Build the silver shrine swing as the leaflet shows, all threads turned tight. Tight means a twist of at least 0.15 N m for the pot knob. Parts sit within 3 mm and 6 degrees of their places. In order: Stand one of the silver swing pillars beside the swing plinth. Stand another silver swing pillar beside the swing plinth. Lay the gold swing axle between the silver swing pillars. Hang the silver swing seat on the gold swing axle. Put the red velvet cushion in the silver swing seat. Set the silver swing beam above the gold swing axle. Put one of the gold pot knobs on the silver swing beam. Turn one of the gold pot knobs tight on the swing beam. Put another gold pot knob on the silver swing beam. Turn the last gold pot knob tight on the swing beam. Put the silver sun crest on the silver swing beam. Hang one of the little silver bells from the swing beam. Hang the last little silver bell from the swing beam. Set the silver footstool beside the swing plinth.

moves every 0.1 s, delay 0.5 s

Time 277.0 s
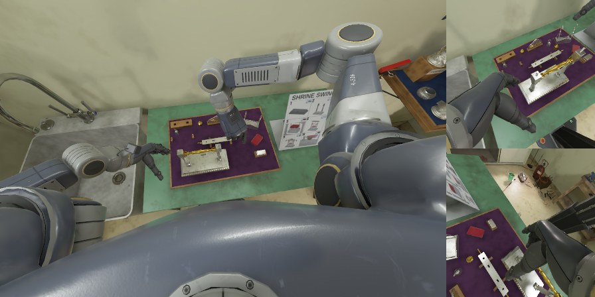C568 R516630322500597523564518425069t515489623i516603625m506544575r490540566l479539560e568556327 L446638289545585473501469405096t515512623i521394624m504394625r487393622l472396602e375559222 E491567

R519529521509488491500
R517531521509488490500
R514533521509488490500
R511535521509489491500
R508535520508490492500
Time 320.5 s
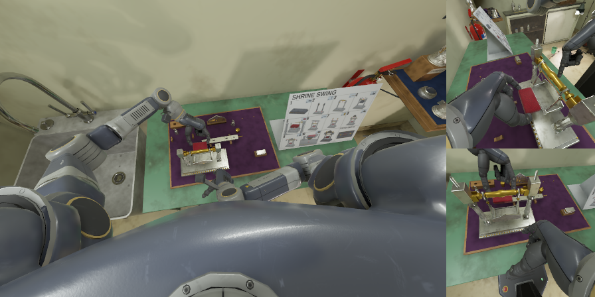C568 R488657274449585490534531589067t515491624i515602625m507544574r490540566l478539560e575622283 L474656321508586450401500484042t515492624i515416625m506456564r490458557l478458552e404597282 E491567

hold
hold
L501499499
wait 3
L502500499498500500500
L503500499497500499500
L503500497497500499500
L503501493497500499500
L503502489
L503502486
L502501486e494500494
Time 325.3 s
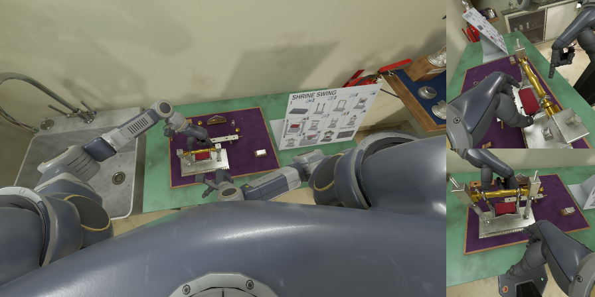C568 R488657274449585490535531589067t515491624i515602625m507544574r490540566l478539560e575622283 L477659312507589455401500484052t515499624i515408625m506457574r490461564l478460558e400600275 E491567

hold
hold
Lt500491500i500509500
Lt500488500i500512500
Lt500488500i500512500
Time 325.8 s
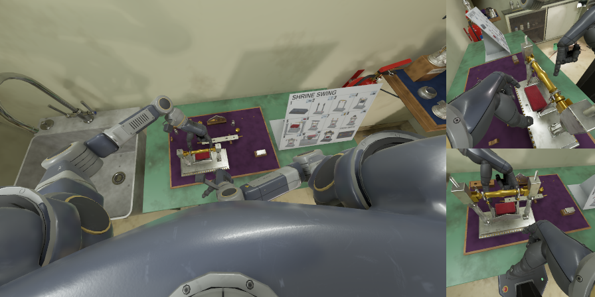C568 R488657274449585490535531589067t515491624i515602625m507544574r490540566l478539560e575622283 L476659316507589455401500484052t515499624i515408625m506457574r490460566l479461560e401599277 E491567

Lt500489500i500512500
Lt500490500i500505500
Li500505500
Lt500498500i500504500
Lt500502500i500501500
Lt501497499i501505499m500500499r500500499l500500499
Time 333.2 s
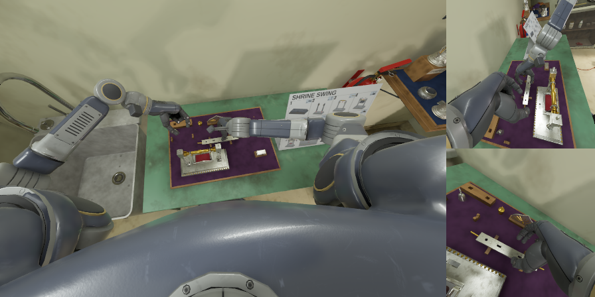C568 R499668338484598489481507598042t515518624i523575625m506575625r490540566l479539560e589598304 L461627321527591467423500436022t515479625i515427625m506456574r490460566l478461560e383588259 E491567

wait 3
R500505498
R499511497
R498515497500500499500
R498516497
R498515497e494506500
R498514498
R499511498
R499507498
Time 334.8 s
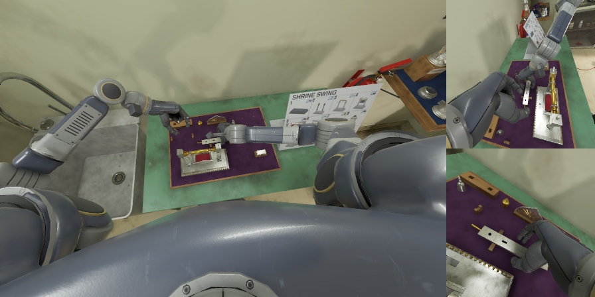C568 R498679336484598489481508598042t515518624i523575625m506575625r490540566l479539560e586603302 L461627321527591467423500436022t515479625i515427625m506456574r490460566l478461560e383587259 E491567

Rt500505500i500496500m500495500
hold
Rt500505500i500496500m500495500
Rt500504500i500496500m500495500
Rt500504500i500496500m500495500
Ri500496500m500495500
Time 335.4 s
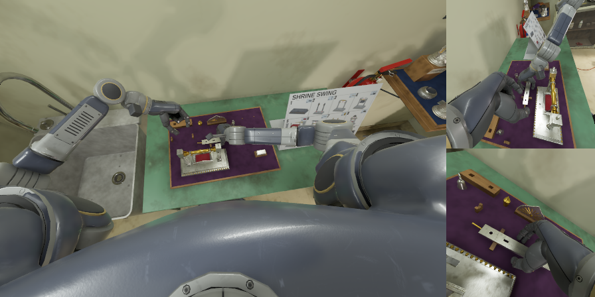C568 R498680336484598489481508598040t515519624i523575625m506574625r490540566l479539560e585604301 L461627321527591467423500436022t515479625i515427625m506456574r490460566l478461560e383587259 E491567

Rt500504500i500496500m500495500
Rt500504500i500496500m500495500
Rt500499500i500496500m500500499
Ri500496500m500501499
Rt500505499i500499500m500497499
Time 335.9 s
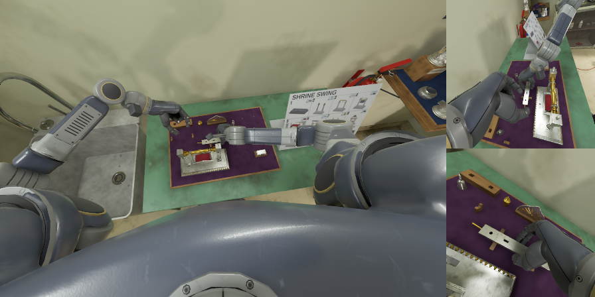C568 R498680336484598489481508598026t515526624i523568625m506566625r490540566l479539560e585604301 L461627321527591467423500436022t515479625i515427625m506456574r490460566l478461560e383587259 E491567

Rt501513497i500498499m500493498r500500498l500500498
Rt501520495i499495498m500490497r500500497
Ri499493498l501500497
Rr500500497
Rt501517495r500500497l501501497
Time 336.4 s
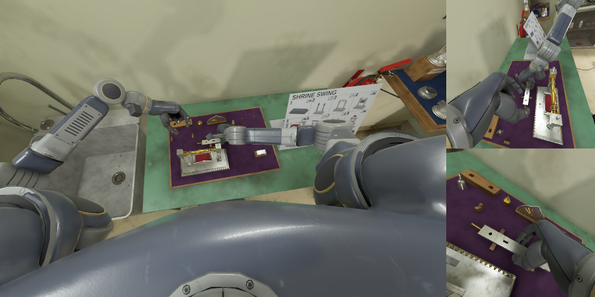C568 R498680336484598489481508598024t515525625i524564625m506565625r490540566l479539560e585604302 L461627321527591468423500436022t515479625i515427625m506456574r490460566l478461560e383587259 E491567

R500496498r500500497
R500489498500499500500r500500497l500500498
R499479496499499500500m499490496r500500497l500500498
R497469491497499499500e503485511
R494461486497498499500r500501497l500501498e500483514
R490456484497498499500e498484515
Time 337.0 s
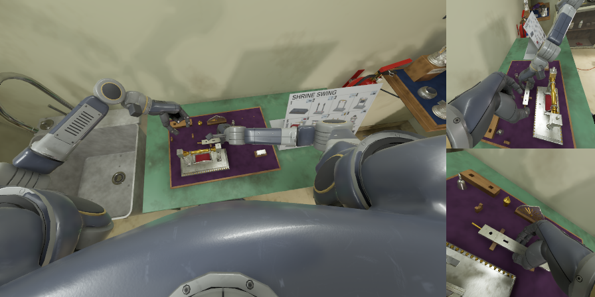C568 R498680336485598489481508598021t515528624i524564625m507564625r490540562l479540556e585604302 L461627321527591467423500436022t515479625i515427625m506456574r490460566l478461560e383587259 E491567

R488453483496499499500e494486515
R487452483497499500500r499501499l500501499e490487515
R486453484e486488516
R485454483499500500500e481488517
R483455481500501500500r500502499l500501499e475489518
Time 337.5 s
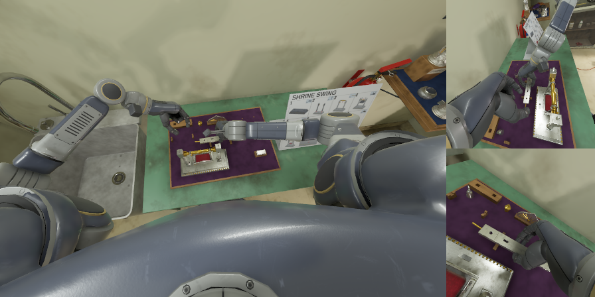C568 R496665331486598485478511597021t515528624i524565625m506564625r491540558l479540553e586597307 L461627321527591468423500436022t515479625i515427625m506456574r490460566l478461560e383588259 E491567

R482456478502502500500e470490518
R482462473502502500500e466492516
R483471468503502501500e462494513
R487482468503502501500
R492493473503501500500
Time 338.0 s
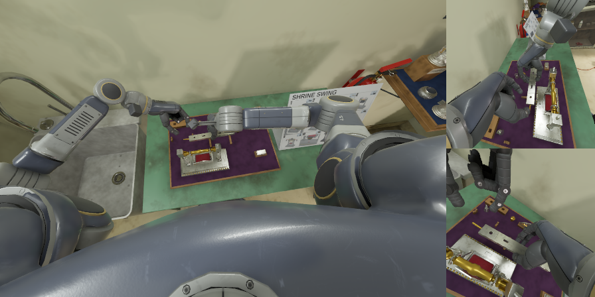C568 R488638322486597482478515596021t515528624i524565625m506564625r490541557l478541552e577590316 L461627321527591467423500436022t515479625i515427625m506456574r490460566l478461560e383588259 E491567

R497502481
R500507490
R501507497
R501505499
R501503499
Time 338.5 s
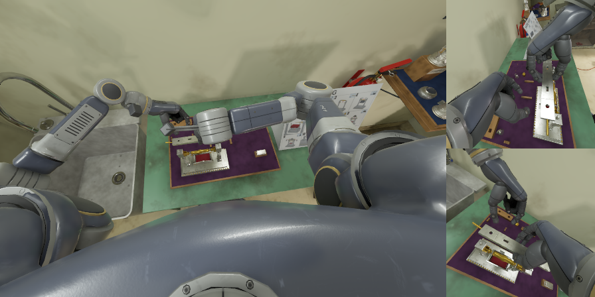C568 R479623307485598487481510598021t515528624i524565625m506564625r490543556l478542551e559588322 L461627321527591467423500436022t515479625i515427625m506456574r490460566l478461560e384587259 E491567

hold
hold
hold
R502501499501499501500
R502503499502499502500
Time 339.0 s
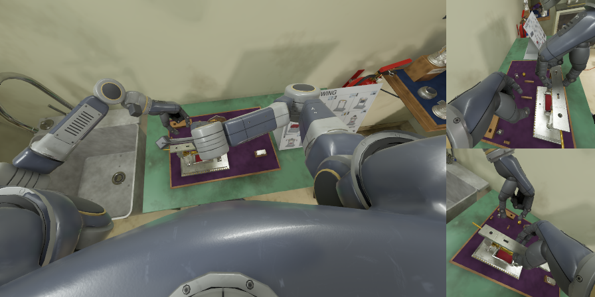C568 R478626303485598488481509598021t515528624i524565625m506564625r490543556l478542551e557590321 L461627321527591467423500436022t515479625i515427625m506456574r490460566l478461560e383587259 E491567

R502504499502499502500
R502504499502500501500
R502504499
R501504499e502498501
hold
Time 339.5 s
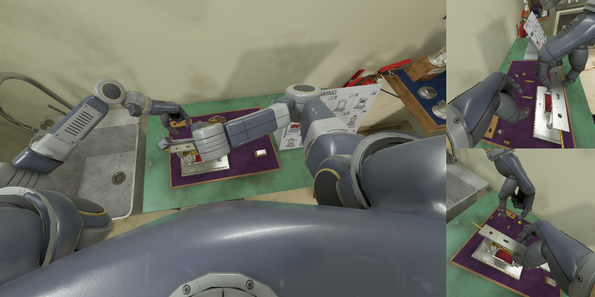C568 R478627304484598490480507598021t515528624i524565625m506564625r490543556l478542551e558590321 L461627321527591468423500436022t515479625i515427625m506456574r490460566l478461560e384587259 E491567

hold
hold
R501502499
R501506499
R501506499
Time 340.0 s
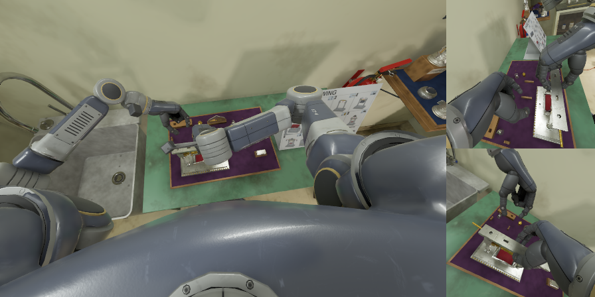C568 R479629304483598491480505598021t515528624i524565625m506564625r490543556l478542551e559590320 L461627321527591468423500436022t515479625i515427625m506456574r490460566l478461560e384587259 E491567

R501504499
R501504499
R501503499
hold
hold
Rt500508498i499496499m500495498
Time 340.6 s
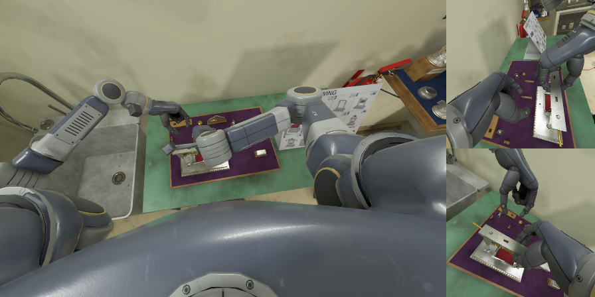C568 R479631304483598491480505598021t515528624i524565625m506564625r490543556l478542551e560591320 L461627321527591468423500436022t515479625i515427625m506456574r490460566l478461560e384587259 E491567

Rt500499500i500499500m500499500
Rt500499500i500502500m500502500
Rt500498500i500503500m500503500
Rt500497500i500505500m500504500
Rt500493500i500508500m500509500r500499502l500499501
Rt500494500r500497503l501498505
Rr500498506l500499503
Rr500499504l501498505
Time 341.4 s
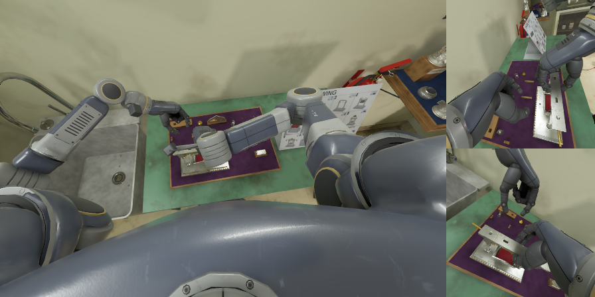C568 R479632304483598491480505598025t515526624i524566625m506566625r490543556l478542551e560592320 L461627322527591467423500436022t515479625i515427625m506456574r490460566l478461560e384587259 E491567

Rl500500503
Rr500500502
Rr500500502l500500502
hold
Rr500500502
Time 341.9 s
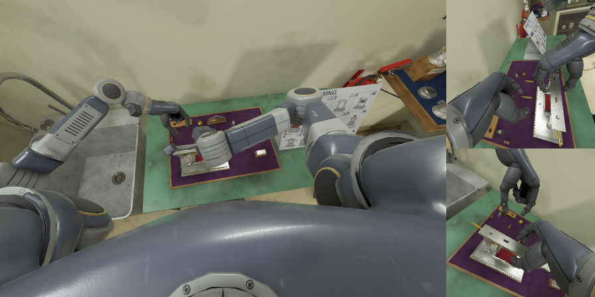C568 R479632304483598491480505598040t515519624i524574625m506575625r490540561l478541555e560592320 L461627321527591468423500436022t515479625i515427625m506456574r490460566l478461560e384587259 E491567

Rr500500502l500500501
Rr500500502
Rr500500502
R501497499l501499501
R502492500
R503487500
R504484500
R504484500e500491504
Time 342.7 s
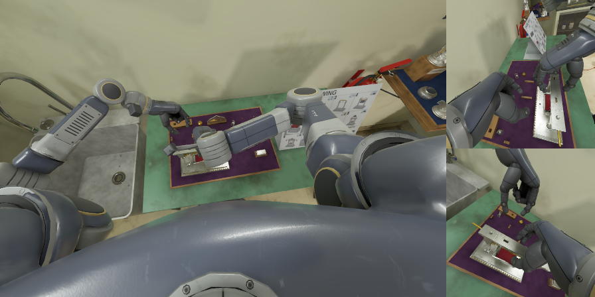C568 R479632304483598491480505598040t515519624i524574625m506575625r490540565l478540559e560592320 L461627321527591468423500436022t515479625i515427625m506456574r490460566l478461560e384587259 E491567

R503487500
R502492500500499500500
hold
R501499499
hold
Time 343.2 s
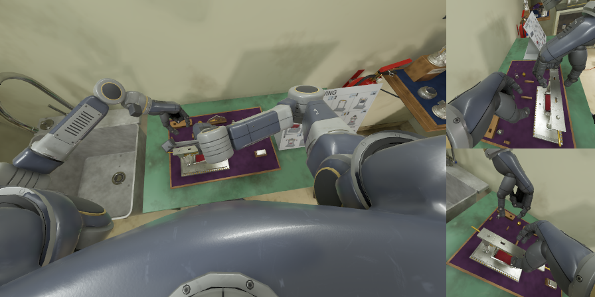C568 R480626304483598491480505598040t515519624i524574625m506575625r490540566l479539560e560589321 L461627321527591468423500436022t515479625i515427625m506456574r490460566l478461560e384588259 E491567

hold
R501498499 L501497499
R501491499e500492500 L501491499e499490501
R501483499e499483500 L501483499e499482501
R501477498e499479500 L501477499e500479501
R501475498e499479500 L501475499e500479501
R501477499e499479500 L501477499e500479501
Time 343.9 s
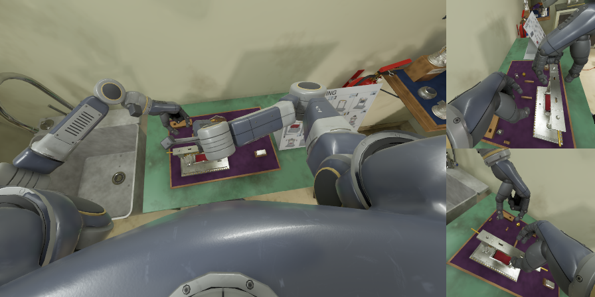C568 R480624305483598491480505598040t515519624i524574625m506575625r490540566l479539560e560588321 L461627321527591467423500436022t515479625i515427625m506456574r490460566l478461560e384587259 E491567

R501481499e500481500 L501481499e500481500
R501483499e500482500 L501482499e501482500
R501485499e501483499 L501484499e501483500
R501490499e502486499 L501490499e501487499
Re502493499
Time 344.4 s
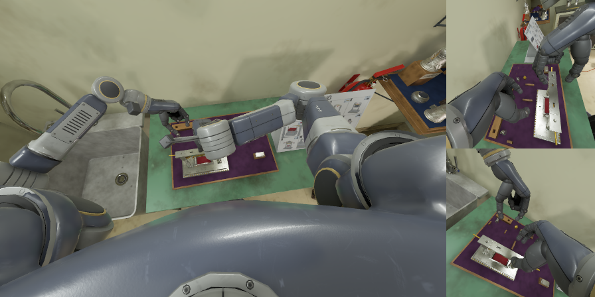C568 R480622304483598491479505598040t515519624i524574625m506575625r490540566l479539560e559588322 L461625322527591468423500436022t515479625i515427625m506456574r490460566l478461560e383586259 E491567

R501500499
hold
hold
hold
B495500501
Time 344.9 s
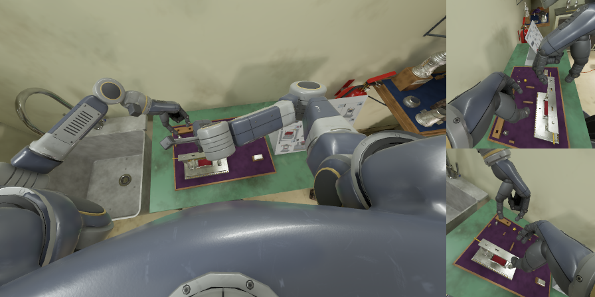C568 R480624304483598491479505598040t515519624i524574625m506575625r490540566l479539560e560588322 L461627322527591468423500436022t515479625i515427625m506456574r490460566l478461560e383587259 E491567

B484500503
B473500504
R502498493501500500500 B472500504
B483500503
hold
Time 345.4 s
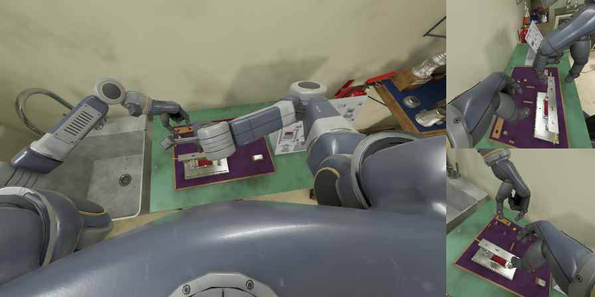C568 R480624304483598491480506598040t515519624i524574625m506575625r490540566l479539560e560588321 L461627321527591467423500436022t515479625i515427625m506456574r490460566l478461560e383587258 E491567

R499502510
hold
hold
hold
hold
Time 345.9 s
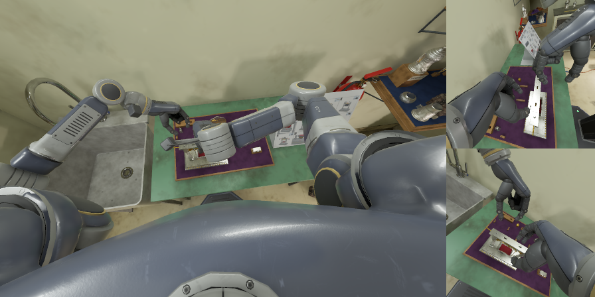C567 R480623306483598492479504598040t515519624i524574625m506575625r490540566l479539560e559588326 L461626323527591469423501436022t515479625i515427625m506456574r490460566l478461560e383587264 E491567

hold
hold
hold
R501501503
R501500500 L501500500e505510499
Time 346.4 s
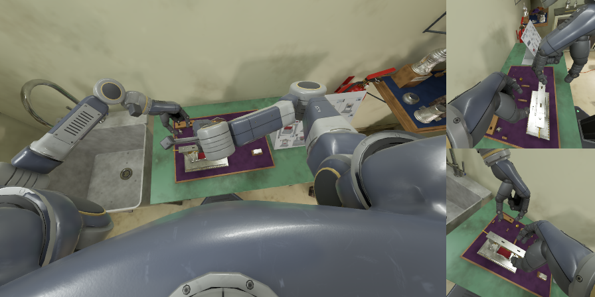C568 R480624304483598491480505598040t515519624i524574625m506575625r490540566l479539560e560588321 L461627321527591467423500436022t515479625i515427625m506456574r490460566l478461560e383587258 E491567

Le511523496
Le516530496
Le519530498
Le521529499
Le522527500
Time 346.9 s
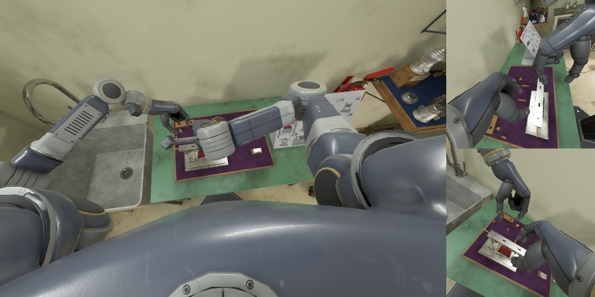C568 R480624304483598491480505598040t515519624i524574625m506575625r490540566l479539560e560588321 L461627321527591467423500436022t515479625i515427625m506456574r490460566l478461560e384589258 E491567

Le520522501
hold
hold
hold
hold
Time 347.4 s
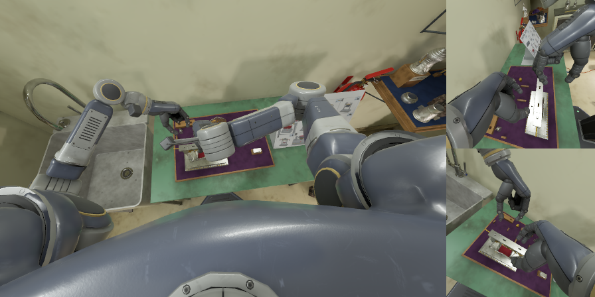C568 R480624304483598491480505598040t515519624i524574625m506575625r490540566l479539560e560588322 L461627321527591468423500436022t515479625i515427625m506456574r490460566l478461560e395605257 E491567

Lt500506501i501496501m500500508
Lt500517502i501485502m499494527
Lt500523501i504474501m499469546
Lt501524498i506476499m500447542
Lt501516497i504486498m501445524
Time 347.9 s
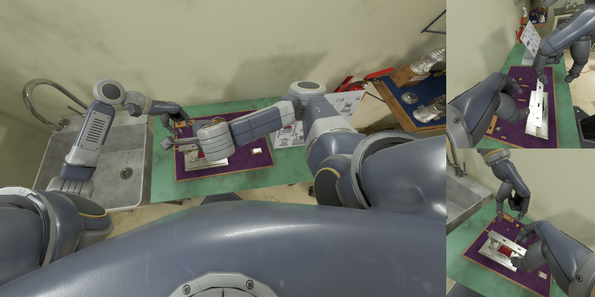C568 R480624304483598491480505598040t515519624i524574625m506575625r490540566l479539560e560588322 L461627321527591468423500436022t515479625i515427625m506456574r490460566l478461560e397608257 E491567

Lt500512497i504491498
Li503493498m501483500
hold
hold
R504494504498499501500 Lt500496501i500505501m500505500
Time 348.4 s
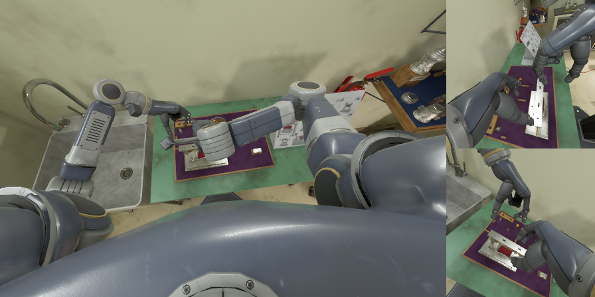C568 R480624304483598491480505598040t515519624i524574625m506575625r490540566l479539560e560588321 L461627321527591467423500436085t515506625i521401626m506411625r490460566l478461560e397607257 E491567

R507489509496498502500 L501500500t500488502i500512501m500512500
R510483517495496504500 L502505504501498501500t500487502i500513501
R511479524493494505500 L503511509501495503500t500487501i500511500m500512500
R512478530491492507500 L504520516502491504500t500490500i500510500m500512500
R510480534491490510500e542498483 L505527522503488505500t500492500i500510500m500512500
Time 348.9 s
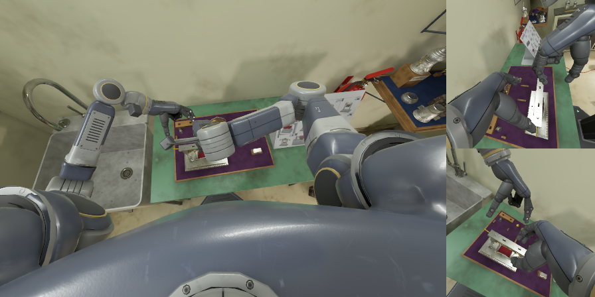C568 R481623305483598490479506598040t515519624i524574625m506575625r490540566l479539560e561588321 L461627321527591468423500436096t515512623i524396625m507395625r490460566l478461560e397607257 E491567

R506484535493489511500 L506532527504486507500t500491500i500510500m500512500
R503489533495488511500 L506536530504484508500t500491500i500510500m500512500
R500494531497488512500 L506537531504483508500t500492500i500510500m500505500
R498498530498488512500 L506537531505483508500t500492500i500505500m500506500
R496502528499488512500 L505537531505483508500t500501499m500502499
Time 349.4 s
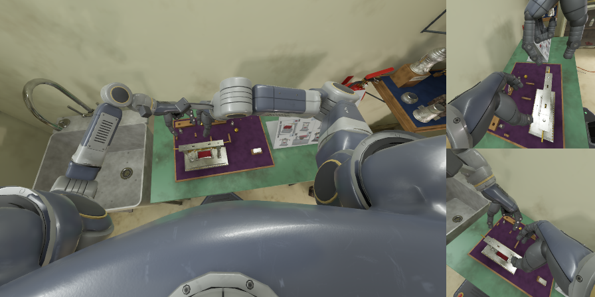C568 R485612319475593473465517592040t515519624i524574625m506575625r490540566l479539560e582586316 L462636329525593473432498427064t515494625i524415626m506415626r490460566l478461560e400610257 E491567

R494505526500487511500 L506538531505483508500t500496499i500504499m500506499r500500498l501500498
R493506524500488510500e490508501 L506538531505483508500t500496500i500502500m500502500r500499500l501500500e519503518
R493507521501489509500e489506503 L506537531505484508500t500495499i500503499m500501500
R494506515501491507500 L506535531505484507500t500498500i500499500r500500501l500500501
R495504510501494505500 L506533529504485507500t500499500m500499500
